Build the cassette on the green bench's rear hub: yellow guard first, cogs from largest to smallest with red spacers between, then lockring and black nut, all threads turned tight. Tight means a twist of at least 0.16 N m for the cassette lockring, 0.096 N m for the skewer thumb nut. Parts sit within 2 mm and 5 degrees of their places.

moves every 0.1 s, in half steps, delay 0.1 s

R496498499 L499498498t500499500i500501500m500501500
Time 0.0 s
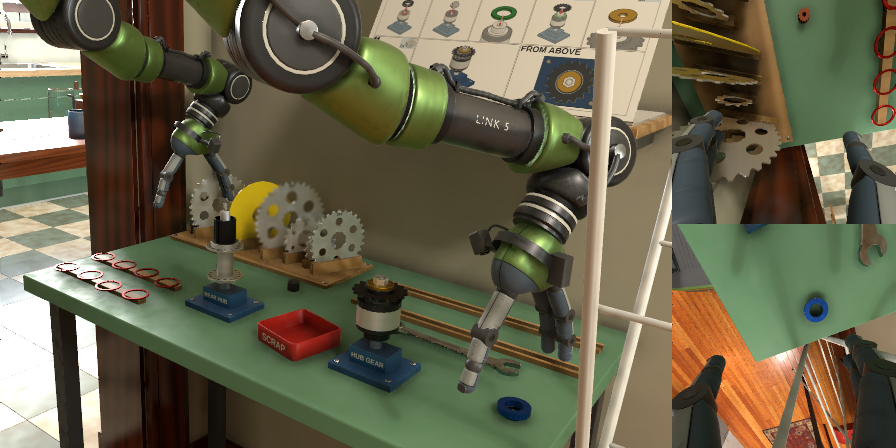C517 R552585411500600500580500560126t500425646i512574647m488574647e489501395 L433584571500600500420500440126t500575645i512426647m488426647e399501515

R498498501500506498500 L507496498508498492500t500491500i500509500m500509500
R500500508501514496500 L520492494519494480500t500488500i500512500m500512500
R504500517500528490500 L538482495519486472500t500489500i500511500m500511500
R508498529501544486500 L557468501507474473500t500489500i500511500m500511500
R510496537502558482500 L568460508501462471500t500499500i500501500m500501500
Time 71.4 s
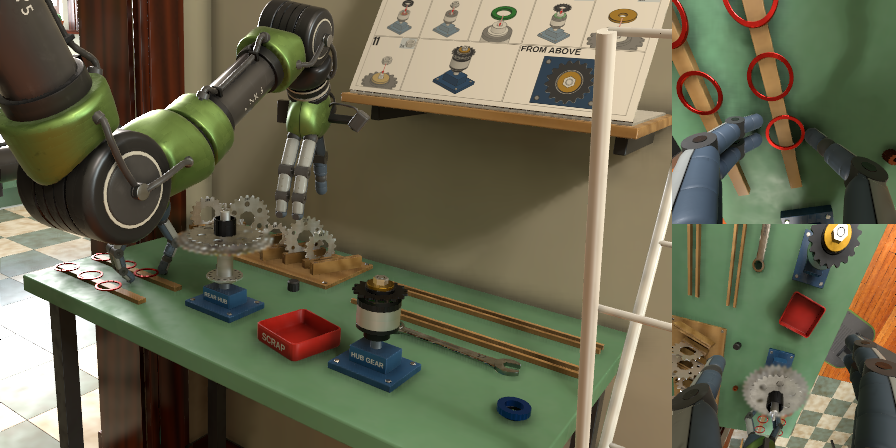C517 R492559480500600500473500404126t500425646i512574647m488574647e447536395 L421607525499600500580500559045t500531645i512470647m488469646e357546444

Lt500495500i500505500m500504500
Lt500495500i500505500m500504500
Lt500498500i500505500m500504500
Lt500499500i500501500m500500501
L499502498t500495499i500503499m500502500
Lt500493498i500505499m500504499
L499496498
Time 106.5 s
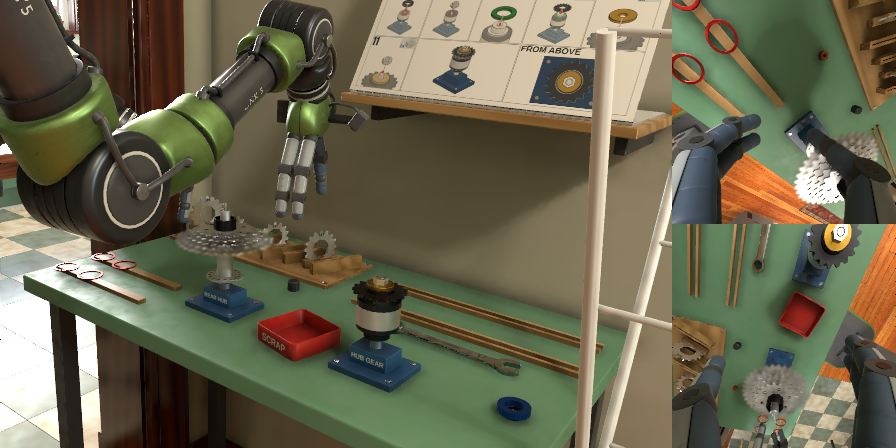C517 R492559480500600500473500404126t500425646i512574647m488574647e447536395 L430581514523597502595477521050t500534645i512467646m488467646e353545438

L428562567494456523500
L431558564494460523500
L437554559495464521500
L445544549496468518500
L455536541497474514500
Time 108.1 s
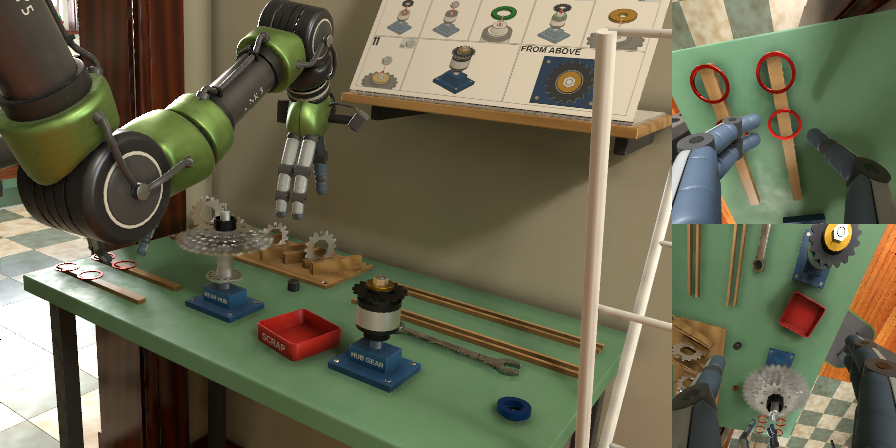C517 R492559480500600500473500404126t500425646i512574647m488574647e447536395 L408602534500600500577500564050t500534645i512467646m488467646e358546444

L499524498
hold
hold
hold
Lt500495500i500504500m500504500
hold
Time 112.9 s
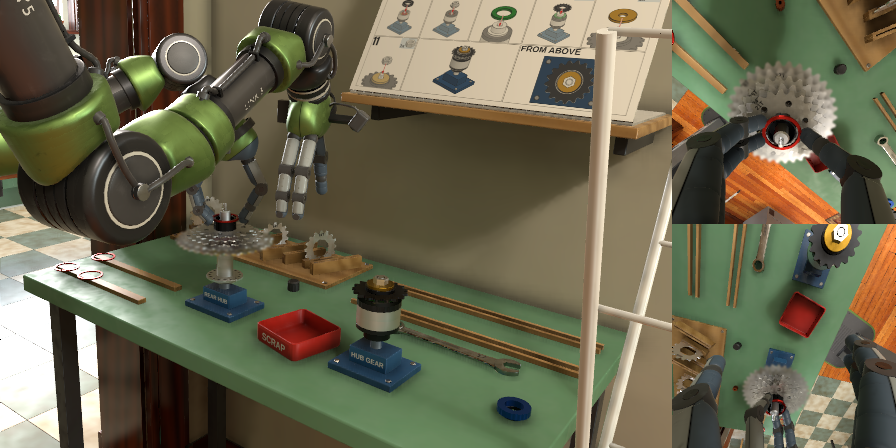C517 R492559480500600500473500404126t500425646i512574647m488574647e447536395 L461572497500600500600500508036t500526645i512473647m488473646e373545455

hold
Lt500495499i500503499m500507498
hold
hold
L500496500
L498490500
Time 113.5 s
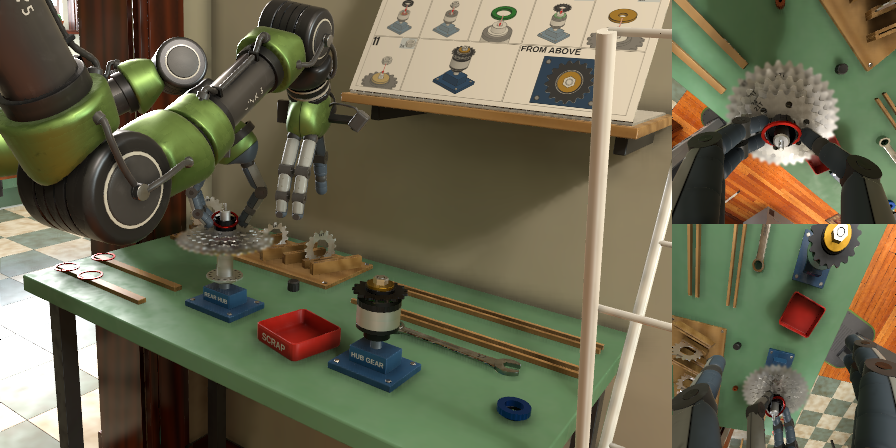C517 R492559480500600500473500404126t500425646i512574647m488574647e447536395 L461573497500600500600500508034t500525645i512476646m488473646e372545454

L498484500
L498482500
hold
hold
Lt500495499i500500501m500505499
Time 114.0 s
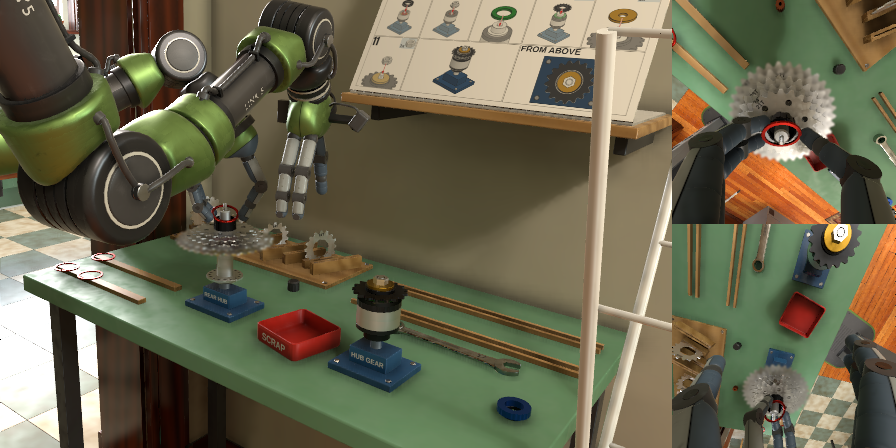C517 R492559480500600500473500404126t500425646i512574647m488574647e447536395 L461570497500600500600500508034t500526645i512477646m488473646e373545455

Lt500496499i500499500
hold
hold
L498502500479500493500i500501500
L500502502462500489500
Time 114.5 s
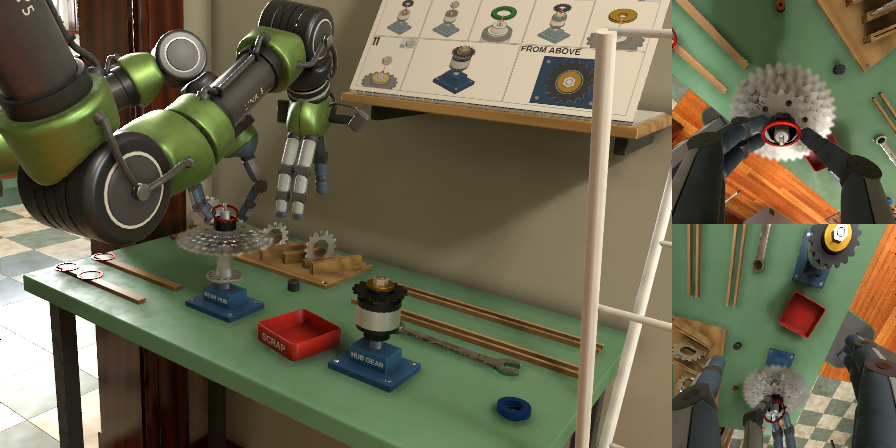C517 R492559480500600500473500404126t500425646i512574647m488574647e447536395 L461570497500600500600500508034t500526645i512475646m488473646e373545455

L499504506464500489500
L499504504t500498500m500504500
L498506500
L499506498t500497500m500505499
L499506496t500496499
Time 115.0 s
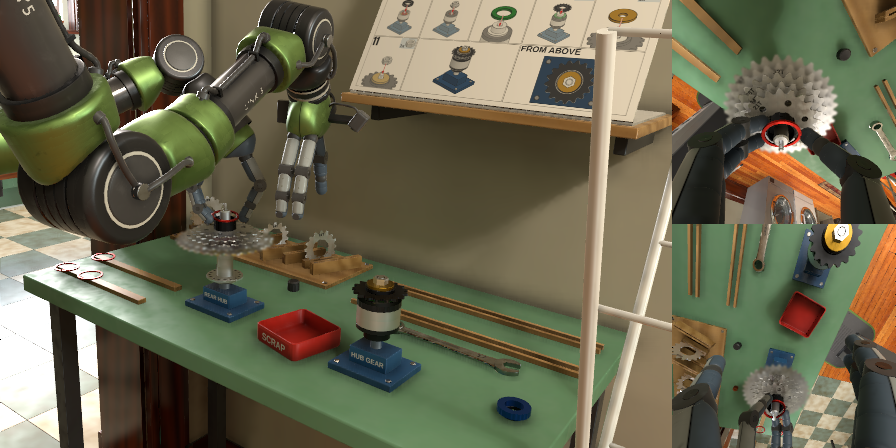C517 R492559481500600500473500404126t500425646i512574647m488574647e447536395 L461572498505598482600496508035t500526645i512475646m488473647e374544458

hold
hold
hold
Lt500498500m500504500
Lt500499500m500501500
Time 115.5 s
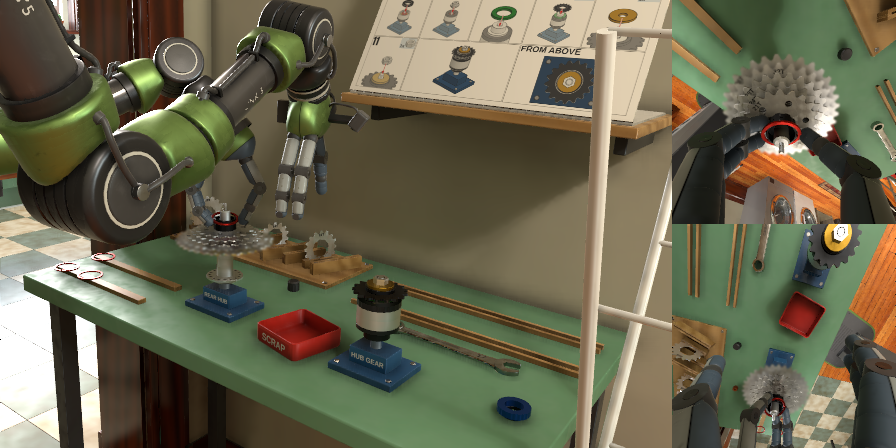C517 R492559480500600500473500404126t500425646i512574647m488574647e447536395 L461572498505598482600496508035t500525645i512475646m488473646e374545457

Lt500501500i500499500m500499500
Lt500502500i500498500m500498500
Lt500503500i500496500m500497500
Lt500504500i500495500m500496500
Lt500505500i500495500m500497500
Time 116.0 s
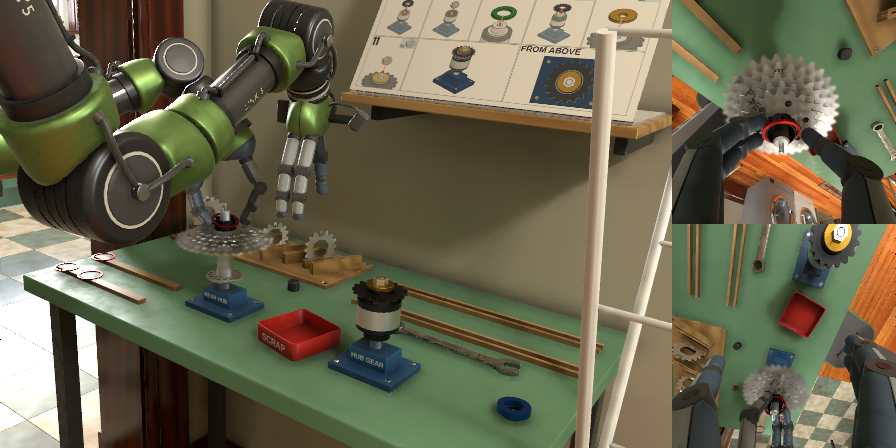C517 R492559480500600500473500404126t500425646i512574647m488574647e447536395 L461572498505598482600496508040t500528646i512473646m488470647e373545457

Lm500499500
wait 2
L499496498
L499484498
L498470501
L492454517507508498500
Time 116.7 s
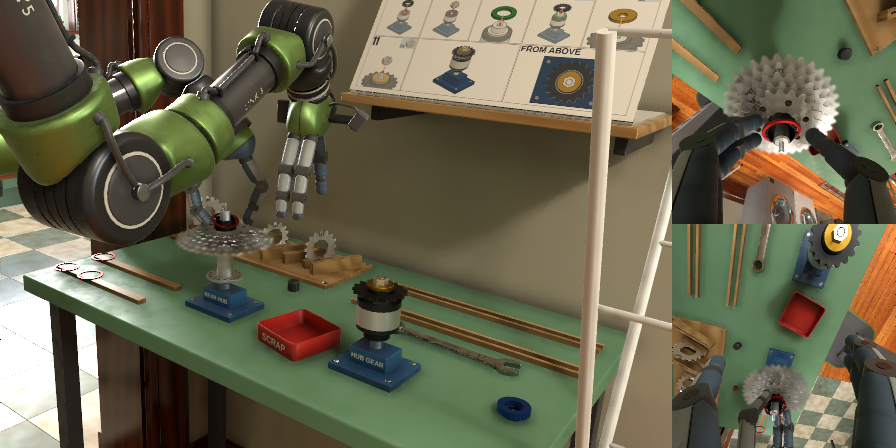C517 R492559480500600500473500404126t500425646i512574647m488574647e447536395 L461572497505598482600496508047t500533646i512469646m488468647e374545457

L482450539515518495500t500496500i500504501m500505500
L469470569528530494500t500488500i500511501m500512500
L457500593537540492500t500488500i500512500m500512500
L449524609541546491500
L448532615542548489500t500496499i500504499m500504499
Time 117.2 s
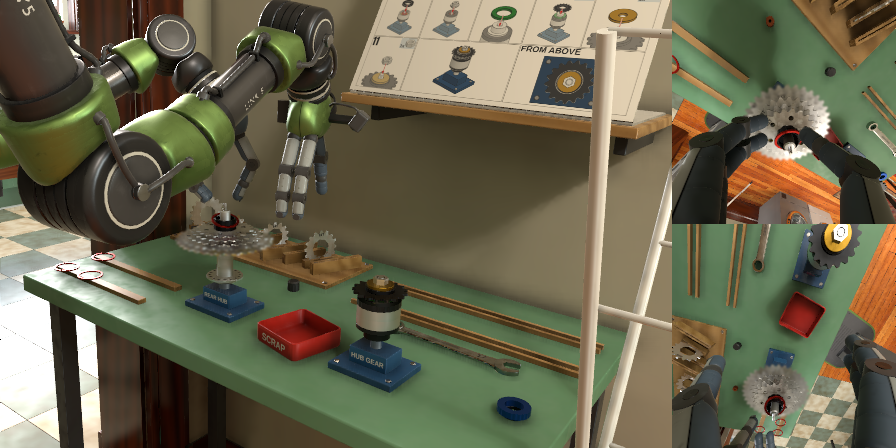C517 R492559480500600500473500404126t500425646i512574647m488574647e447536395 L456565508507600494599493493030t500523646i512477647m488477647e374544460

L448534615544546488500t500497500i500503500m500504500
L448534615544544488500t500498499m500502499
L446534615544542486500t500495499i500504499m500504499
L445534616543540486500t500499500i500501500m500501500
L445534616543540486500t500497499i500502499m500502499
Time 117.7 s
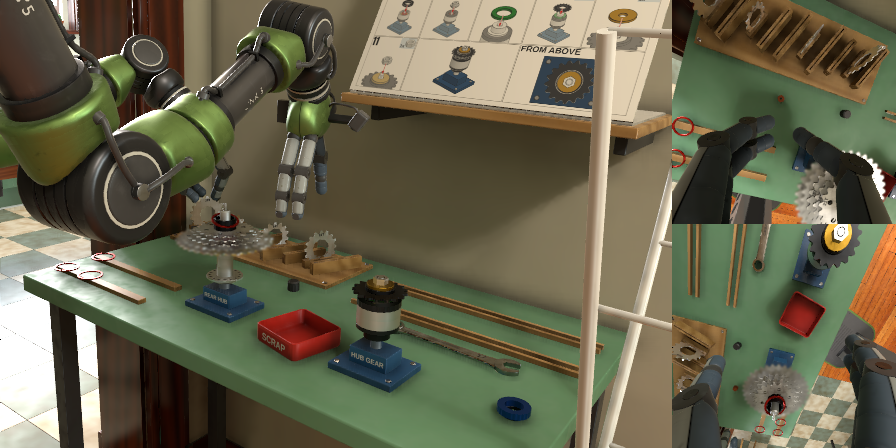C517 R492559480500600500473500404126t500425646i512574647m488574647e447536395 L445573534518596522590493457018t500518645i512482646m488483646e370544462

L447534617541538485500t500501501i500501501m500500501
L447534617541536483500t500499500i500502500m500501500
L447534617539534483500t500496499i500504499m500503499
L448534615537530482500t500500501i500501500m500500501
L451530610535528482500i500499501m500499501
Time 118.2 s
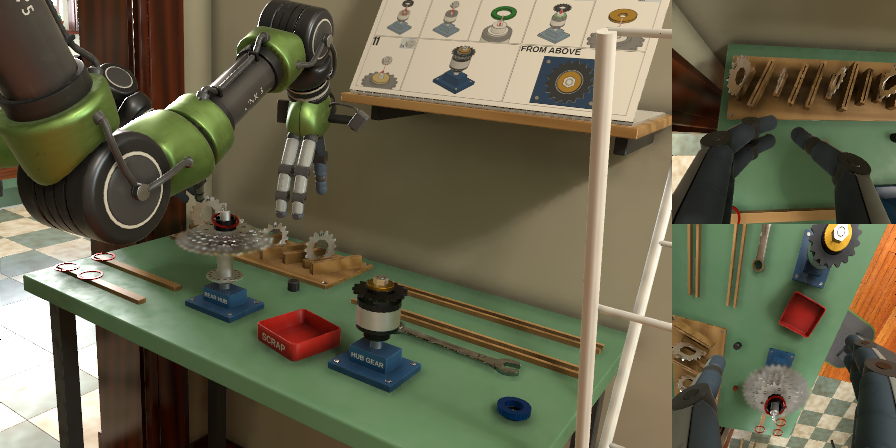C517 R492559481500600500473500404126t500425646i512574647m488574647e447536395 L434581560538583541574499433014t500515645i512485646m488485646e368543469

L457526595530524485500i500498501m500499501
L465520576526520488500t500501500
L475514554517514490500
L484508533512508493500
L490502514
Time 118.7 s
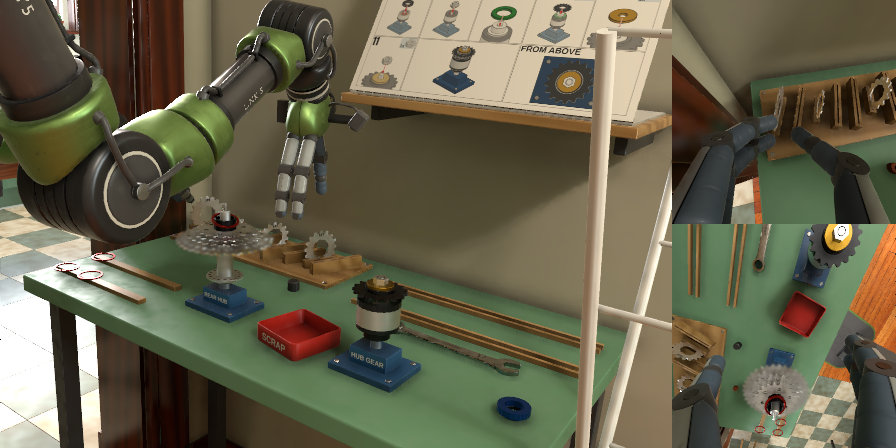C517 R492559481500600500473500404126t500425646i512574647m488574647e447536395 L425586581554569549562507422016t500517646i512484647m488484647e367539482

hold
L498498500
hold
hold
hold
L505494487499498504500t500508500i500492500m500492500
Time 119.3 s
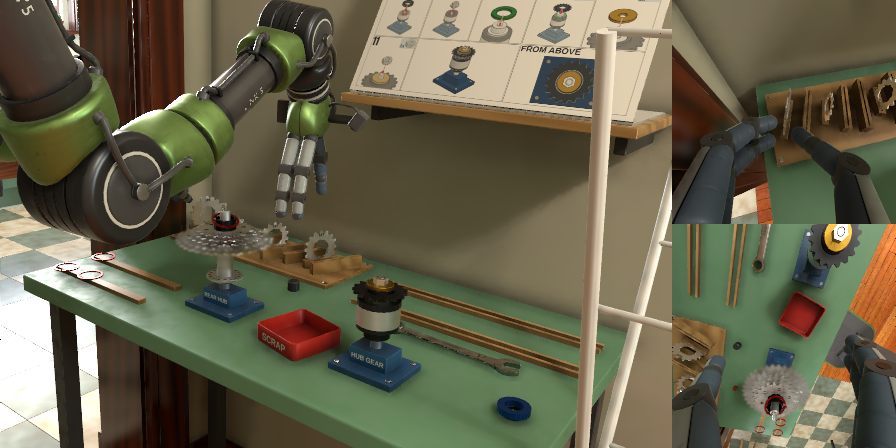C517 R492559480500600500473500404126t500425646i512574647m488574647e447536395 L424587583556566550561508421016t500517645i512484647m488484647e366538484

L511490472496496507500t500517500i500484500m500484500
L521484445494490517500t500517500i500483500m500483500
L531476423490484524500
L540470403487478528500
L547466392485472529500t500502500
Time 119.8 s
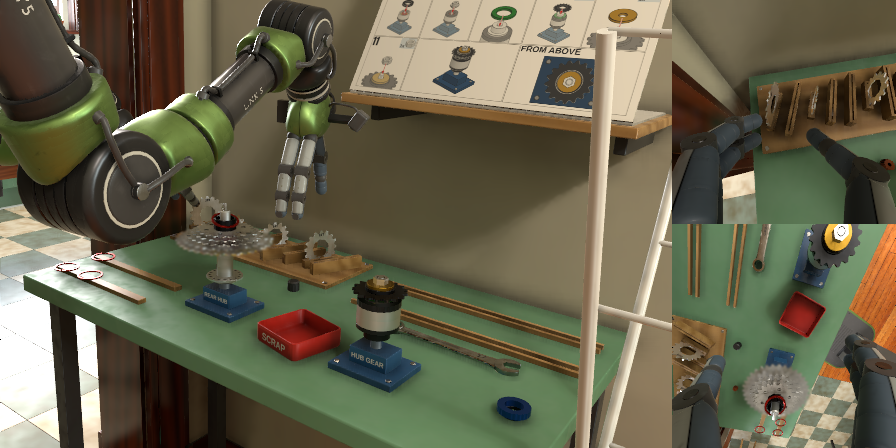C517 R492559481500600500473500404126t500425646i512574647m488574647e447536395 L428585574545574550565511425050t500534646i512467647m488467647e367541477

L548466384483468529500
L549466382483466527500
L549466382484464523500
L549466382485462521500
L548466384484458517500
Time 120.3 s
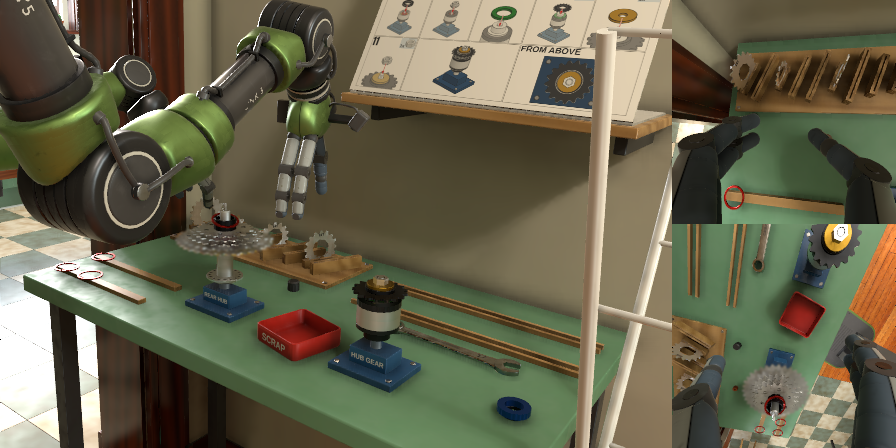C517 R492559481500600500473500404126t500425646i512574647m488574647e447536395 L438578550517586548578518441053t500535646i512466647m488466647e369544463

L548466384485456513500
L546466384486454509500
L547468382488452505500
L547468382487450501500
L546468384488450497500
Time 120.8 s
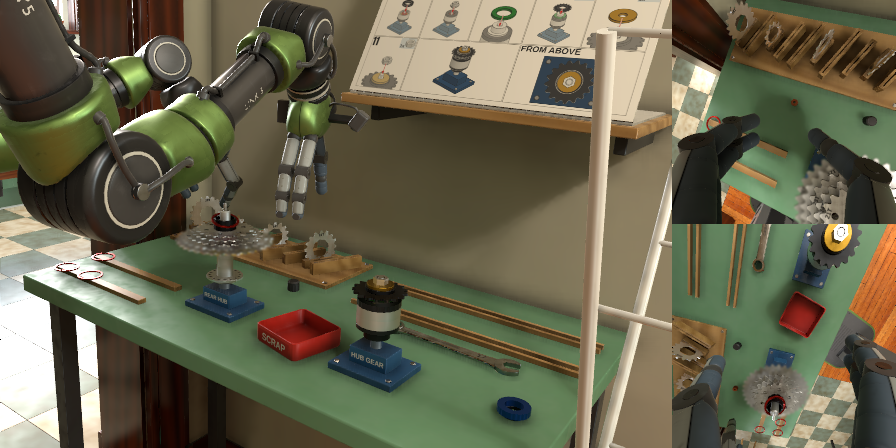C517 R492559480500600500473500404126t500425646i512574647m488574647e447536395 L447572527496591541591520464053t500535646i512466647m488466647e371545457

L545468389489450493500
L541472397490452489500
L534476409491458487500
L528480426493466488500
L519484447494476490500
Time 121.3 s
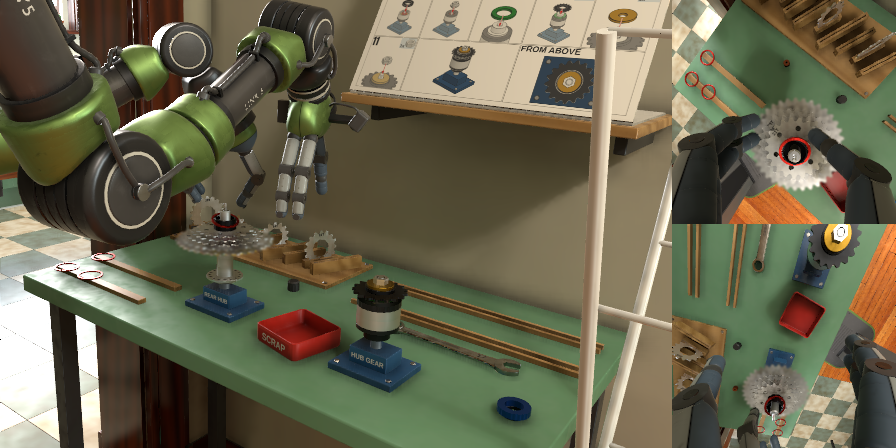C517 R492559480500600500473500404126t500425646i512574647m488574647e447536395 L458565502487595530599513500053t500535646i512466647m488466647e374545454

L512490466495484495500
L505494481
hold
hold
hold
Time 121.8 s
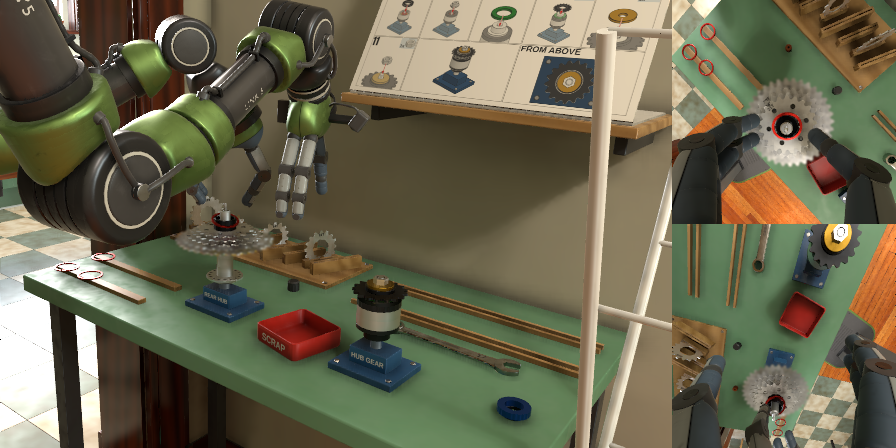C517 R492559480500600500473500404126t500425646i512574647m488574647e447536395 L460564496488596526599510509053t500535646i512466647m488466647e375545453

L498506500
L498516500
L498528500
L498534500
L498532500
L499528498
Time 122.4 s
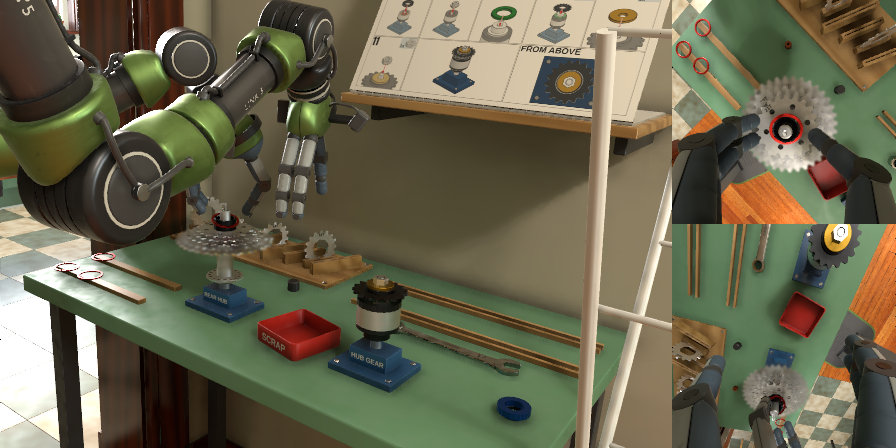C517 R492559480500600500473500404126t500425646i512574647m488574647e447536395 L460568497488596526599510509053t500535646i512466647m488466647e374545452

L499520498
L500516498
hold
hold
hold
